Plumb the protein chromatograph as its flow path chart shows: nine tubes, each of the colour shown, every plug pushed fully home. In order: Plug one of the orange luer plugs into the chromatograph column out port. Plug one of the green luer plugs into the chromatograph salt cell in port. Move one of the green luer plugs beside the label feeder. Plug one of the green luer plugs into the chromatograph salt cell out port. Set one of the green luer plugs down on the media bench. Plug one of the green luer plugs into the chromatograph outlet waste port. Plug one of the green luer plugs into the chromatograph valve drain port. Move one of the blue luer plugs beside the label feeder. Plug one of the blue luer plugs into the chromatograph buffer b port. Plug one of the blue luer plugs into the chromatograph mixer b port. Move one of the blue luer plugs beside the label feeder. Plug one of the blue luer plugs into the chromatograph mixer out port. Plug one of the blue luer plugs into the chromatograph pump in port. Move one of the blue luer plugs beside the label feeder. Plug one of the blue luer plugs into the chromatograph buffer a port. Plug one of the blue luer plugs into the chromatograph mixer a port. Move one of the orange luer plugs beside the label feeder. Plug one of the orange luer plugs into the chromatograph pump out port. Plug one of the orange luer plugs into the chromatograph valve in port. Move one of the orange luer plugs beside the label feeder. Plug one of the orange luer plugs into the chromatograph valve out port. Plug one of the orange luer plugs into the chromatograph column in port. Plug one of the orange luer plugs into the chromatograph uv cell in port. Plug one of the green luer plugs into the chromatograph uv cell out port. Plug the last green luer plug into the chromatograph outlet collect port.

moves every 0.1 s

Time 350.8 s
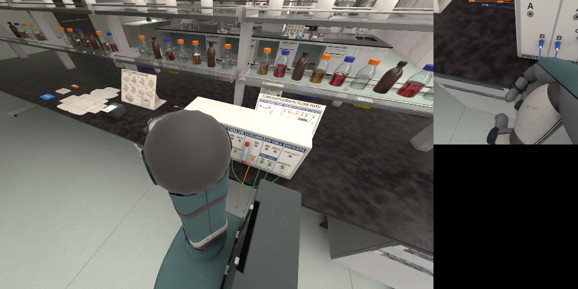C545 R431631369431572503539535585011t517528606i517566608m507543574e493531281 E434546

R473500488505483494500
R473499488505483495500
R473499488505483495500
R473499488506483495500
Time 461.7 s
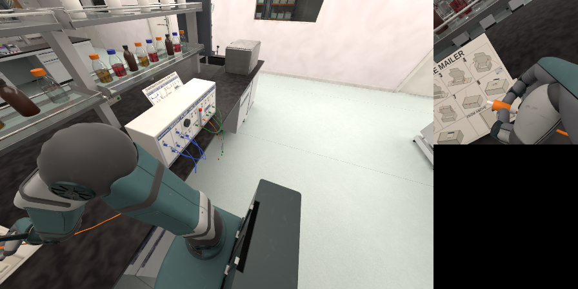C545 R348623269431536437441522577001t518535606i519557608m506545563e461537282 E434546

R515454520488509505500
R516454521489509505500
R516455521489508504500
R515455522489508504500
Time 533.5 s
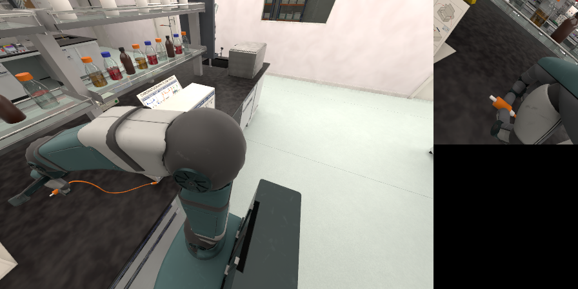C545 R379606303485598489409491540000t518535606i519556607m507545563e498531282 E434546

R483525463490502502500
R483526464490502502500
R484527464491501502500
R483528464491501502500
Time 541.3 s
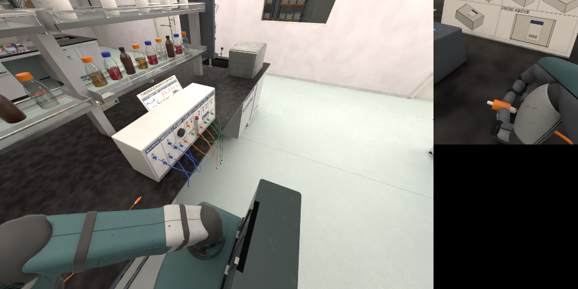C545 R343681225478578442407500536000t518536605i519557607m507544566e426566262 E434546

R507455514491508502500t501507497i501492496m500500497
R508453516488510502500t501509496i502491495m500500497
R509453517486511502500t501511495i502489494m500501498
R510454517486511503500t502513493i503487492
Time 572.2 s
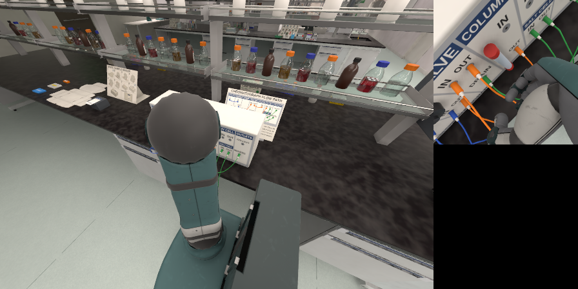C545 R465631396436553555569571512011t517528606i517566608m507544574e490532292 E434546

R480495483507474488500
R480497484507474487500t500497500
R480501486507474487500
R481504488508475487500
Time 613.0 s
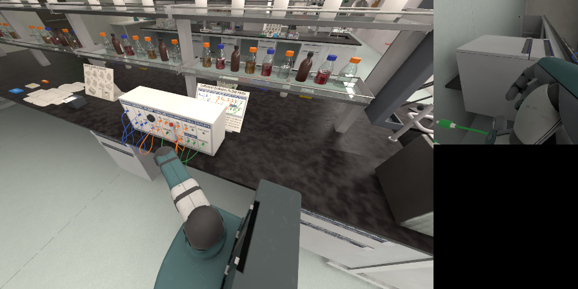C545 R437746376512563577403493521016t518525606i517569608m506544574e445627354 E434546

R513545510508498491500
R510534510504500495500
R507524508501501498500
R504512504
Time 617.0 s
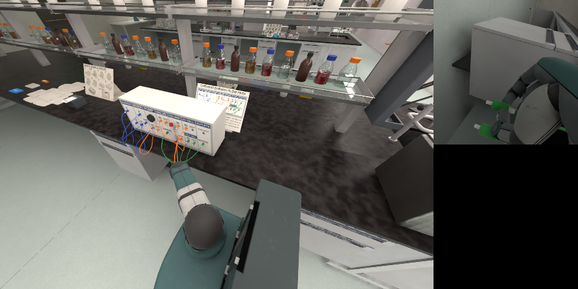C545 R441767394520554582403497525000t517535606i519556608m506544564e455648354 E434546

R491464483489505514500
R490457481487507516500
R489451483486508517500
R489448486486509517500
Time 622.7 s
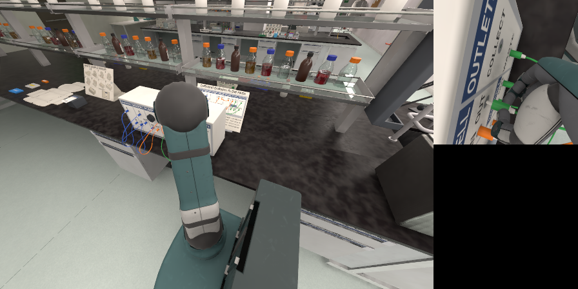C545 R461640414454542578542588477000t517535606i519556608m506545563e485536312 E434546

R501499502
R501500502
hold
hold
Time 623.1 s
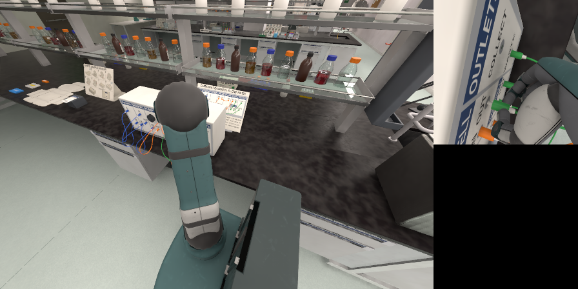C545 R461640415454542578542588477000t517535606i518556608m506545563e485537313 E434546

hold
R501499503
R501498504
R501499505499500499500
R501499506
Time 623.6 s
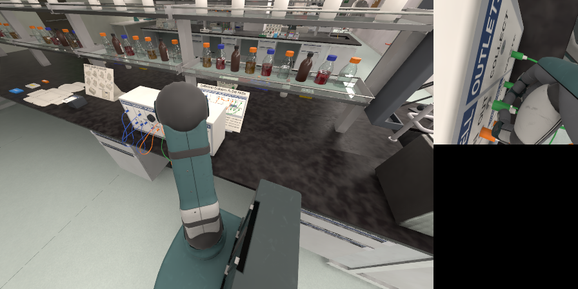C545 R461640415454543577543587477000t516535606i518557608m506545563e485537313 E434546

R502499507
R502499508
R502499509
R502499509
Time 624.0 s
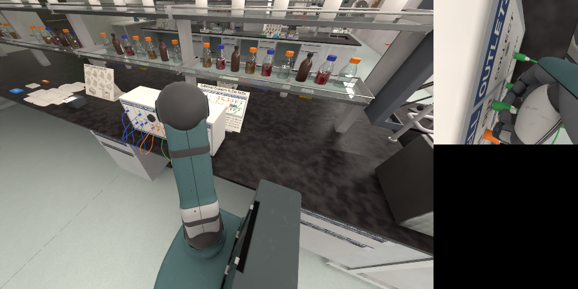C545 R462640417454544577543587476000t516535606i518557608m506545563e485537314 E434546

hold
hold
R501499506
hold
R501499504
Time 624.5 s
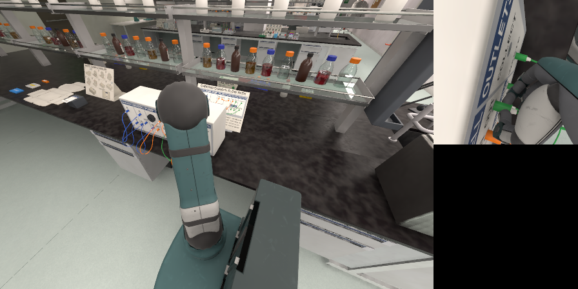C545 R462640417455544577543587476000t515535606i518557608m506545563e486537315 E434546

R500499502
R500499501t503509496i502491495
Rt500500499i500499500
R499499501500499500500t500498500i500502500
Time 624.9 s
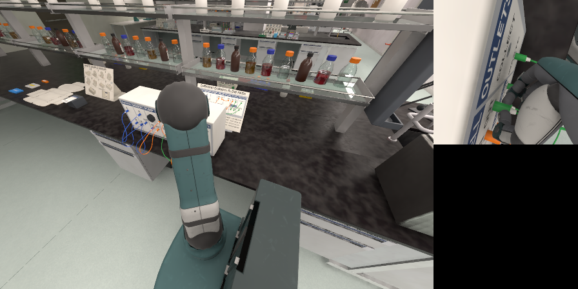C545 R462640417454544578543587476001t515534606i518557608m506545563e485537314 E434546

R499500502t500496501i499504500
Rt500493501i499509499m500499503
Rt502492502i499509499m500499507
Rt502497500i499505500m500499509
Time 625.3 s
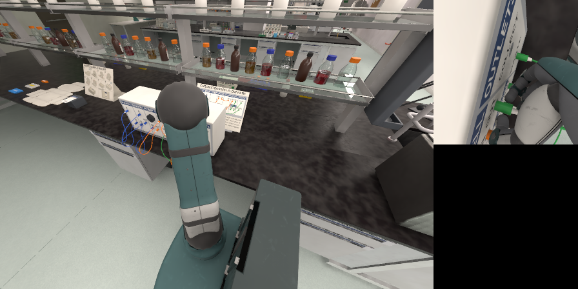C545 R462640417454544577544587477011t515528607i517565608m506544565e485537314 E434546

Ri500501500
Ri500499500m500500505
hold
R501499498
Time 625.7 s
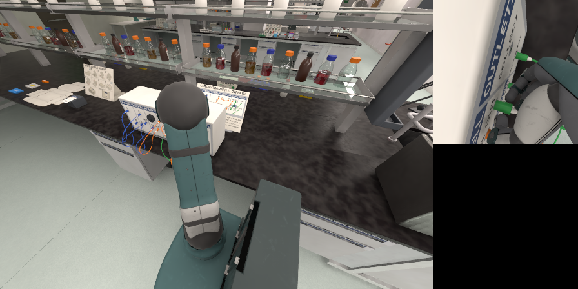C545 R462640417454544577544587477012t517528607i517566608m506543573e485537314 E434546

R502498494
R503495487m500500501
R504492479
R501490473501495498500
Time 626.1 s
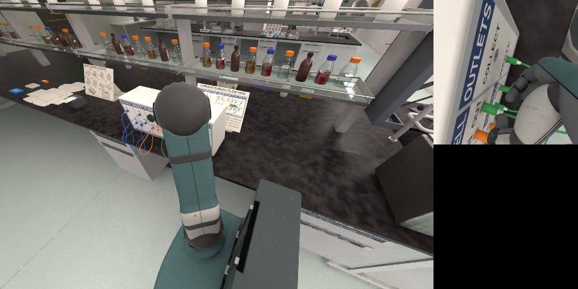C545 R463637410454544577544587477011t517528607i517566608m506543574e486535309 E434546

R494489469504487494500
R486489469505480491500
R482490472506476489500
R480491475507475489500
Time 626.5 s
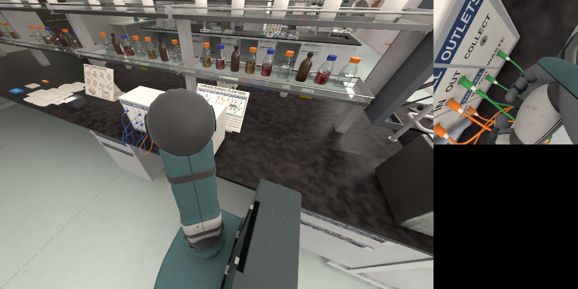C545 R458633399440545566557582496011t517528607i517566608m507543574e489532296 E434546

R479492476507475489500
R478492476507474488500t500497500i500502500
R478493478507474488500
R478495479508475489500
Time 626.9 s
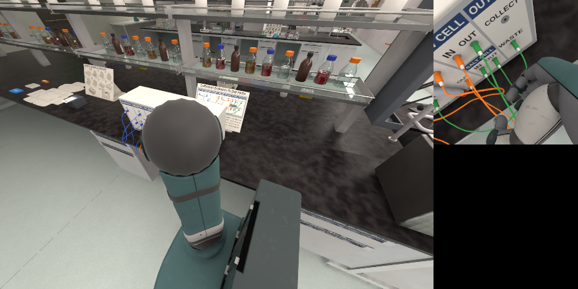C545 R449630388427550546566570528014t517526607i517567608m506543574e491531287 E434546

R477498481508475489500
R478502482508475488500
R478506484509475488500
R478510486510476489500
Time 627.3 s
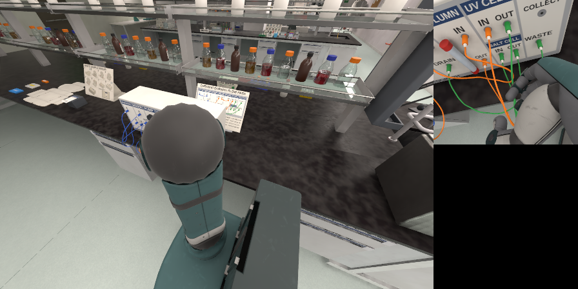C545 R441631380423559525560553560015t517525607i517568608m506543574e492531284 E434546

R479514488510476489500
R479518490510476488500
R480521491510476488500
R480524492511477488500
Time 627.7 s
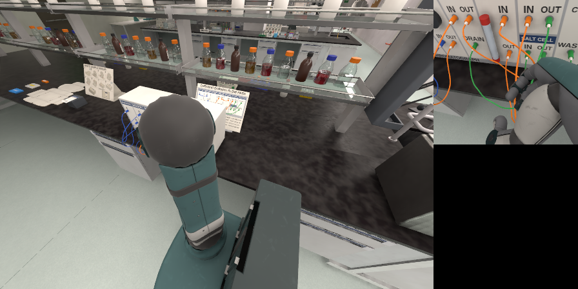C545 R432640374430572507539529587015t517525607i517568608m506543574e488532290 E434546

R480526493511477488500
R481527493512477488500
R481527493512477488500
R481527492512478488500
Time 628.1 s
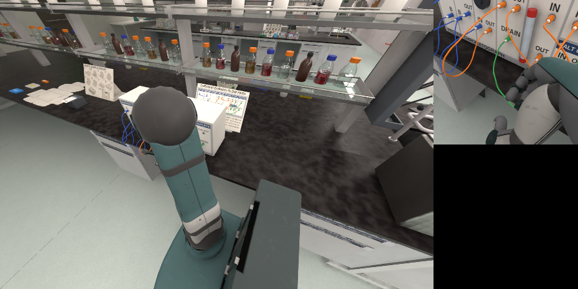C545 R424652371444583499510508599015t517525607i517568608m506543574e480534301 E434546

R481528493513478488500
R483529493514478488500
R485530493514479488500
R488532493514479487500
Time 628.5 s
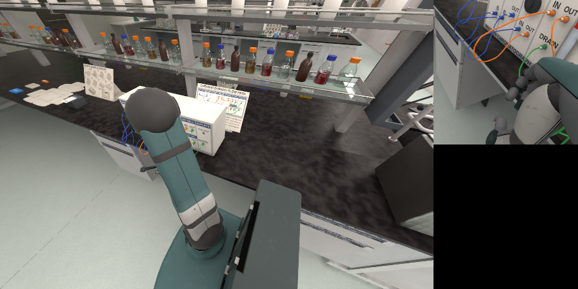C545 R419664369458591501482491598015t517525607i517568608m506543574e470539313 E434546

R492535493515480487500
R497539494516481487500
R504543496517482486500
R510546498517483485500
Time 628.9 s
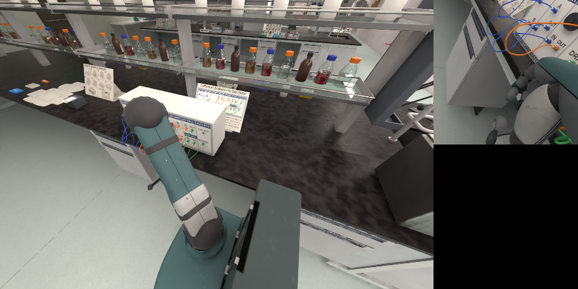C545 R419683367478596516448475582015t517525607i517568608m506543574e458551326 E434546

R515548499517485485500
R519550500516487486500
R520550502516488485500
R520550502517488485500
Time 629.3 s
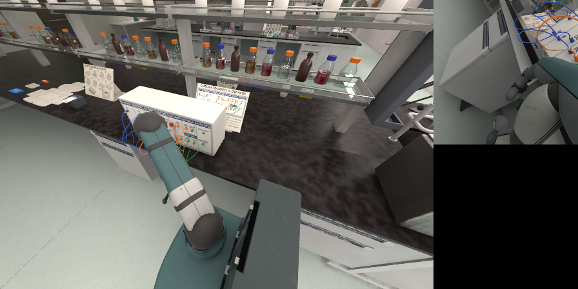C545 R427704369494593536427471562015t517525607i517568608m506543574e448572342 E434546

R520551502517488484500
R521551502517488483500
R521551502517489483500
R520551502516489483500
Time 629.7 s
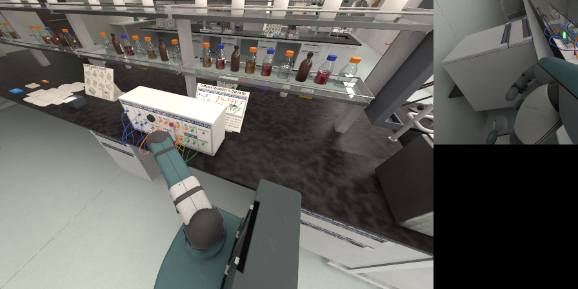C545 R437726370507581558412477541015t517525607i517568608m506543574e445600353 E434546

R520552503516490483500
R521552503516491483500
R521551503515492483500
R519549505513494485500
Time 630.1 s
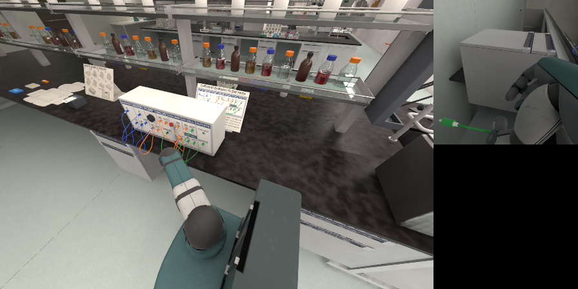C545 R446747373516562577404493526015t517525607i517568608m506543574e448628356 E434546

R517546508509497489500
R514538509505500493500
R509528508502502497500
R505517506
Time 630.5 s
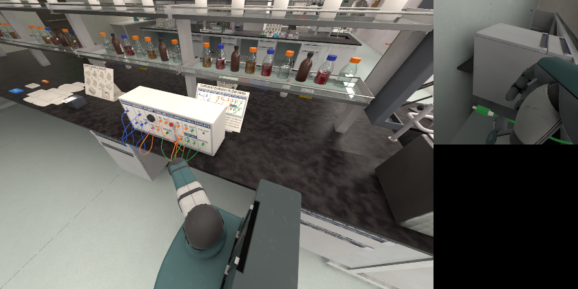C545 R451762377521555581403499525015t517525607i517568608m506543574e454645355 E434546

hold
hold
hold
R498504507500500500500
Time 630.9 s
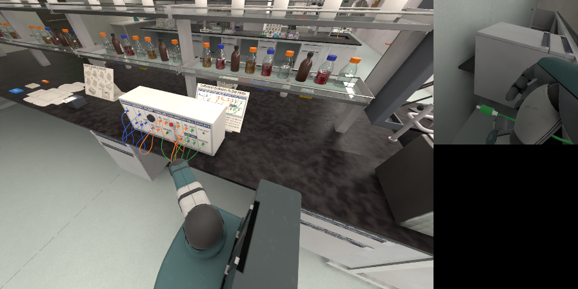C545 R451763377521555581403500526015t517525607i517568608m506543574e455646355 E434546

R495509514501500500500
R494511518502500500500
R493512520503500500500
R493510522502501501500
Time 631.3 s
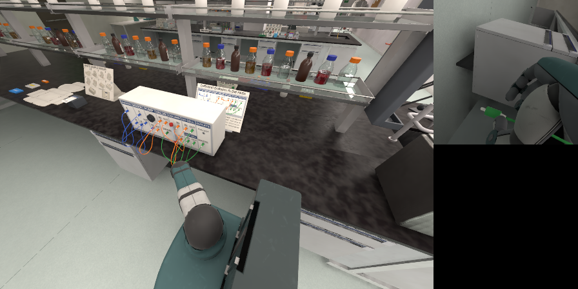C545 R449767384522552582403499526015t517525607i517568608m506543574e457650354 E434546

R495508522501501501500
R499505519501502500500
R503502514501502500500t501502500
R505500506500502500500t500503499i500497499m500500499
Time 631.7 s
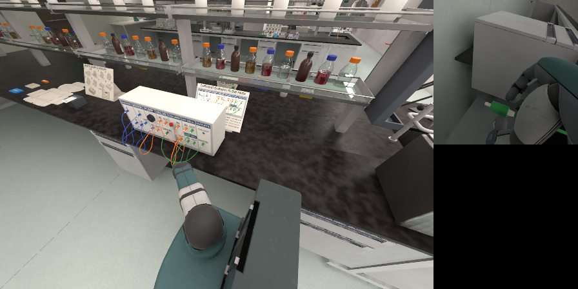C545 R449769393524551583404498529014t517526607i517568608m506543574e459652354 E434546

R506499499t500503500i500498500m499500500
R504499497t500504499i500496499m500500499
Rt500501500i500499500m500500501
Rt500502499i500497499m500500499
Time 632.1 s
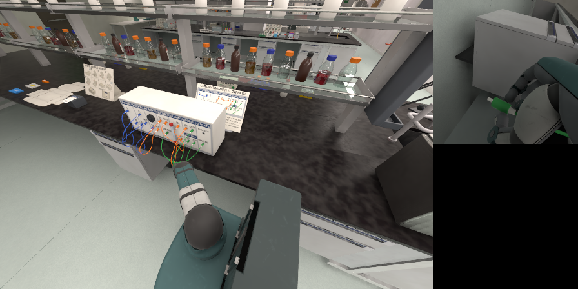C545 R450769392524551582405498530010t517529606i518565607m506543574e460652354 E434546

Rt500502501i500496501m500500501
Rt500503501
Rt501503501i501496501
Rt501503500i501495500
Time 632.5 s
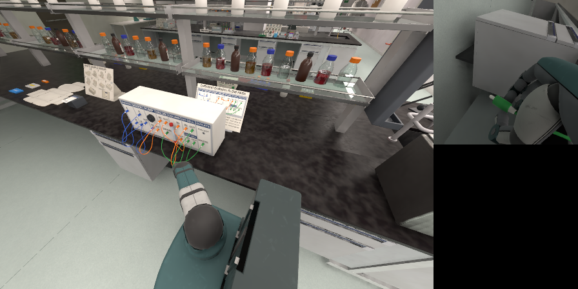C545 R450769392524551582405498530005t517532607i518561608m506543574e460652354 E434546

Rt501503500i501495500
Ri500495500
Rt500501498i500497498m500500499
Rt501509495i502490494m500500497
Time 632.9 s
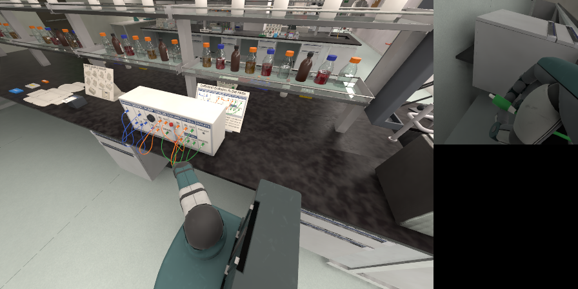C545 R450769392524551582405498530001t518533606i519556608m506543574e460652354 E434546

Rt501516491i503485490
Rt502518490i503484490m500500497
Rt501513494i501490495m500500497
Rt502512493i502489494m500500497
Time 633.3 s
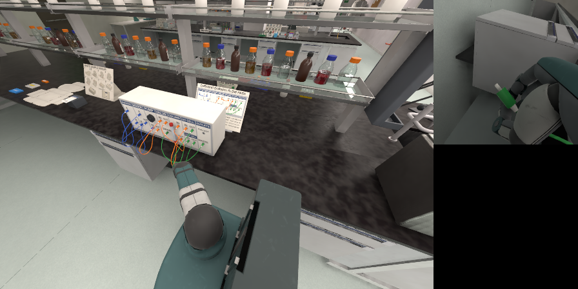C545 R450769392524551582405498530000t518540604i520550605m506543570e460652354 E434546

Rt502514492i502488493m500500497
Rt502515491i503486491m500500497
Ri503486491m500500497
Rt502516490m500500497
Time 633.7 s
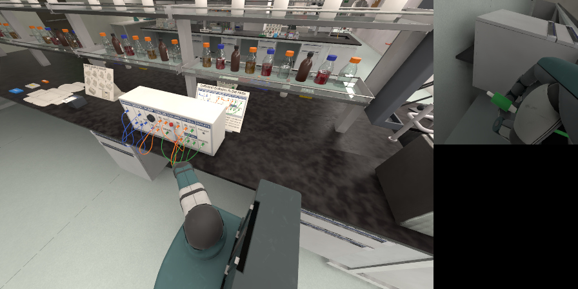C545 R450769392524551582405498530000t518540605i520550606m506544566e460652354 E434546

Rt502517490i503485490m500500497
Rt502517489
Ri504485489m500501498
Rt503518488i504484488
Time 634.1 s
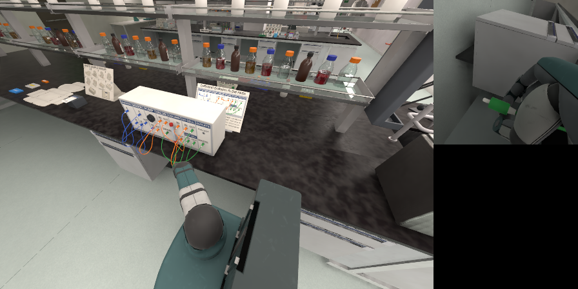C545 R450769392524551582405498530000t518540606i520550607m506544563e460652354 E434546

Rm500501499
Ri504484488
hold
hold
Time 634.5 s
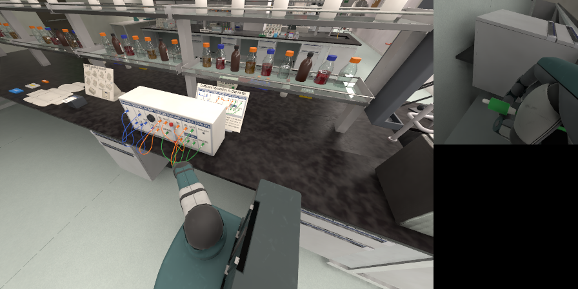C545 R450769392524551582405498530000t518540606i519550607m506545563e460652354 E434546

hold
hold
hold
hold
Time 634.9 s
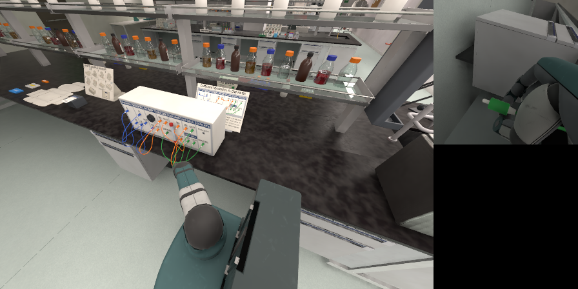C545 R450769392524551582405498530000t518540606i519550607m506545563e460652354 E434546

hold
hold
hold
hold
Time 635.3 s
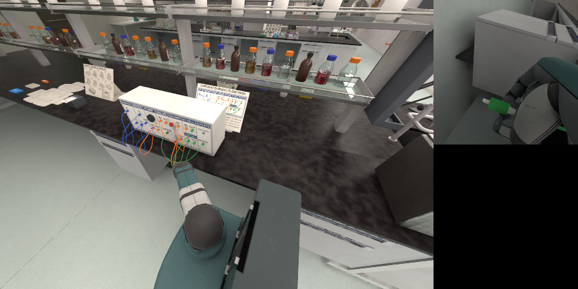C545 R450769392524551582405498530000t518540606i519550607m506545563e460652354 E434546

Rt502511494i502492493m500500502
Rt500498499i499507499m500500504
Rt499486500i498516500m500498508
Rt499485501i498516501m500499509
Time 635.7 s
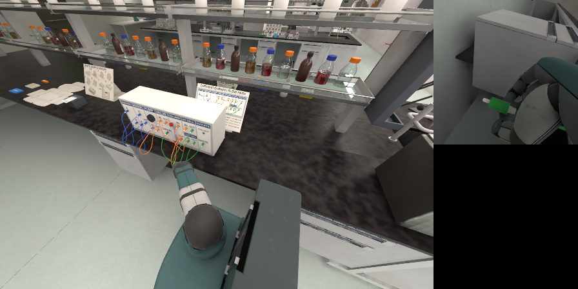C545 R450769392524551582405498530002t517534606i518560607m507543569e460652354 E434546

Rt499488502i498513501
Rt500495501i499506501m500500504
Rt500498500
hold
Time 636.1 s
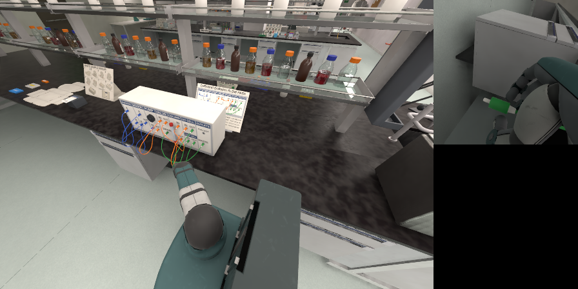C545 R450769392524551582405498530015t517526607i517568608m507543574e460652354 E434546

hold
hold
hold
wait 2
R500499499
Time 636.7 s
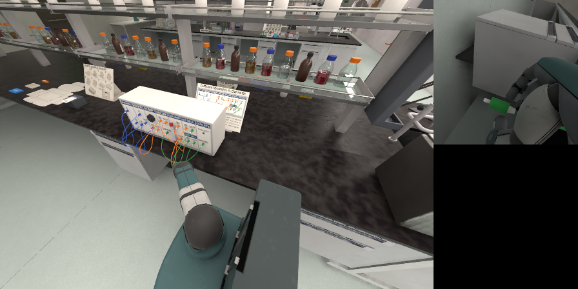C545 R450769392524551582405498530015t517525606i517569608m507543574e460652354 E434546

R500495491499499500500
R500490483498499500500
R501488478498498500500
R501488477498498499500
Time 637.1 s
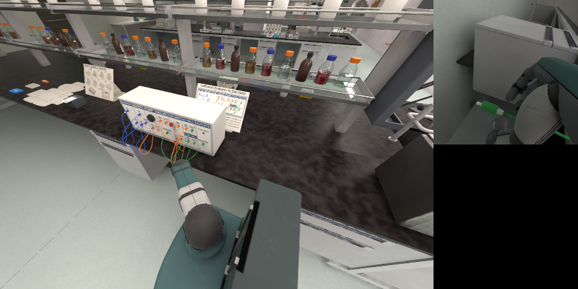C545 R450765384523553581404499528015t517525606i517569608m507543574e457648355 E434546

R501488479498498499500
R500490483498498500500
R500494491
R501499497
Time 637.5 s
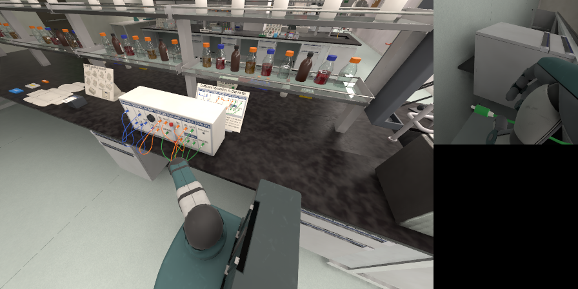C545 R450762378521555581403500526015t517525606i517569608m507543574e455645355 E434546

hold
hold
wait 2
R499506504
R498513509501500500500
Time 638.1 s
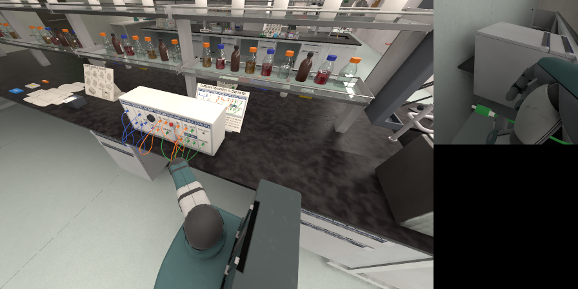C545 R450763379521555581403500526015t517525606i517569608m507543574e455646355 E434546

R498517513501501500500
R499515515
R501510515500502500500
R502505515500502501500t500502500i500499500
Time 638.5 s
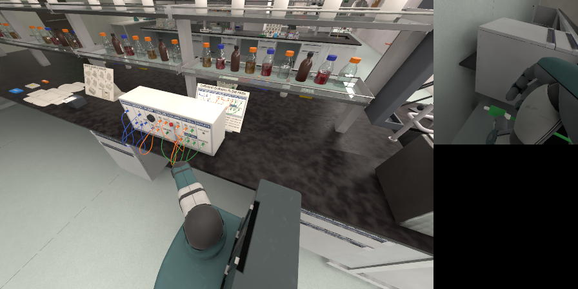C545 R450769385523554581404500528015t517525606i517569608m507543574e458651354 E434546

R502502513500502501500t500503499i500496499m500500499
R503500509500502500500t500503500i500497500m500501500
R502500505t501504499i501496499m500500499
Rt500501500i500499500m500500501
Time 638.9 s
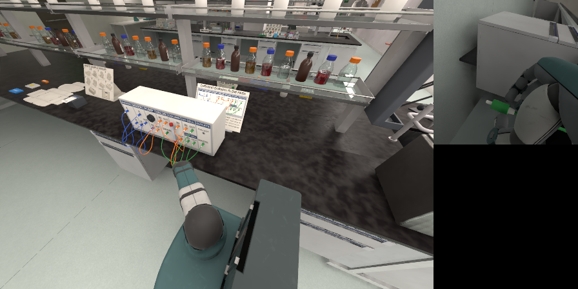C545 R451769389525554580405499530011t517529606i517565608m507543574e459651355 E434546

Rt500501499i500497499m500500499
Rt500502501i500496501m500500501
Rt500503501
Rt500503501i500496501
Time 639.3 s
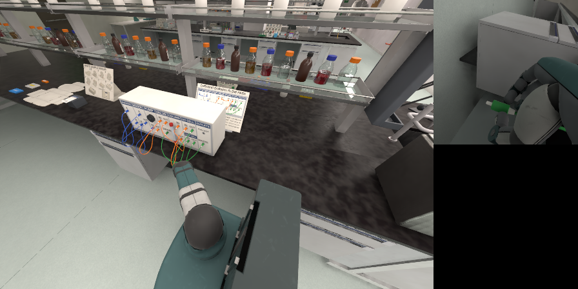C545 R451769389525554580405499530006t517531606i518562608m507543574e459651355 E434546

Rt501503500i501495500
Rt501503500i501494500
Rt500503500i501494500
Rt500502498i500496497m500500499
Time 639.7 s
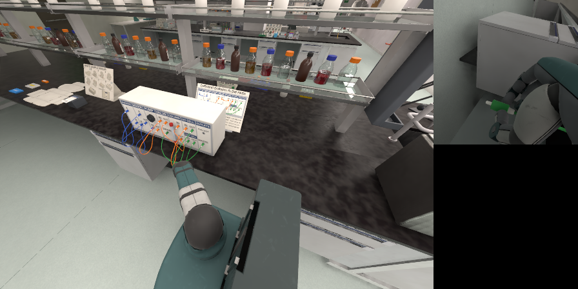C545 R451769389525554580405499530002t518533607i519557609m507543575e459651355 E434546

Rt501509494i502491493m500500497
Rt502516490i503485489
Rt502517490i503485489m500500497
Rt502518490i503483489m500500497
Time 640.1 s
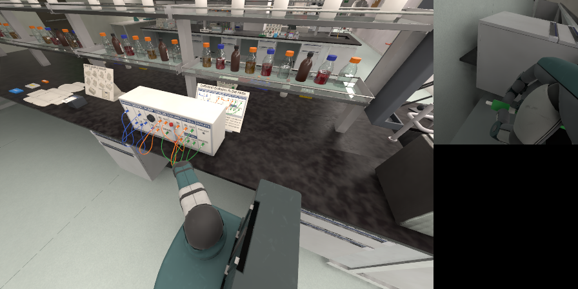C545 R451769389525554580405499530000t518534606i519556607m507543572e459651355 E434546

Rm500500497
Rm500500497
Rm500500497
hold
Rm500500497
